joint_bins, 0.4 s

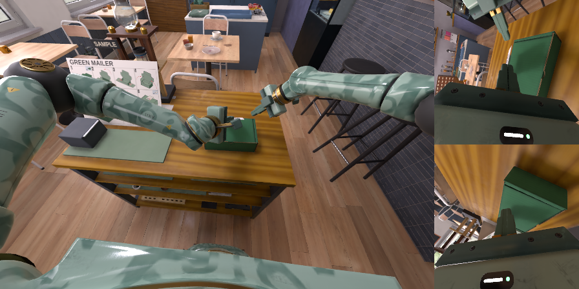R joints 100 26 -114 66 139 -48 94, 644 -105 936, 23 52 -82, -79 -39 -47, 0. L joints 100 25 -117 114 25 -64 46, 550 -2 975, 77 -44 -46, -52 -3 -85, 0. Torso joints 318. Base. Head 6 53. Camera 148 7 1346, 60 6 -80, 10 -100 0

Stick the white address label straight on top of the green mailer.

127 128 128 128 128 128 128 0 127 121 128 121 126 136 124 0 129 128 128 128 128 128
